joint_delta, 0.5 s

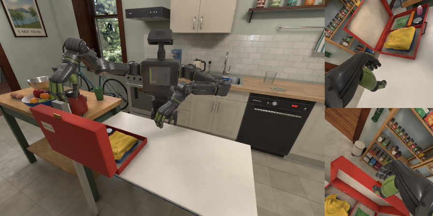R joints 102 25 -63 44 58 -85 25, 691 -281 1229, 1 2 -100, 98 -19 1, 28, tips 15 25 124, 21 68 125, 4 68 125, -12 69 121, -28 71 109. L joints 80 43 -75 101 84 -61 -1, 511 98 1027, 2 -1 -100, -54 84 -1, 46, tips 15 -16 125, 21 -77 125, 4 -78 125, -12 -78 122, -27 -79 110. Torso joints 459. Base. Camera 1192 192 1469, -88 -14 -45, -16 99 1

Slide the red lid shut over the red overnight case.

R512450499308478567425501t500500500i500500500m500500500r500500500l500500500 L489560539464619455310501t500500500i500500500m500499500r500500500l500500500 B500500500
